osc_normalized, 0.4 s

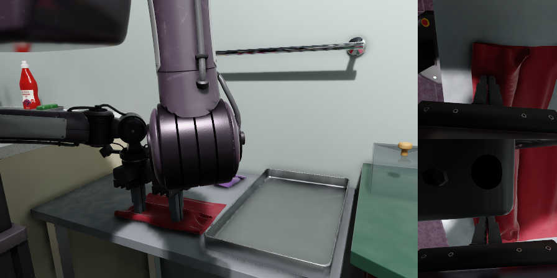R 307 -51 748, 0 0 -100, 100 -3 0, 3. L 307 61 747, 0 0 -100, 100 -3 0, 2. Base. Camera -257 -432 1104, 86 44 -25, 44 -90 -4

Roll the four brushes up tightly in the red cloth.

[-0.058, 0.002, -0.002, 0.000, 0.000, 0.000, 0.88, -0.054, -0.002, -0.007, 0.000, 0.000, 0.000, 0.89, 0.000, 0.000, 0.000]
